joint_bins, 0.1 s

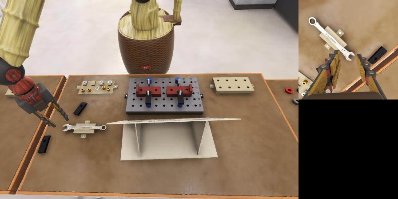R joints 30 36 25 66 0 53 -77, 647 -348 143, -1 0 -100, 74 -68 -1, 38. Torso joints 322. Base. Camera 958 61 709, -59 -4 -81, -2 100 -4

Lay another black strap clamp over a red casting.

132 142 121 112 128 137 146 74 128 128 128 128
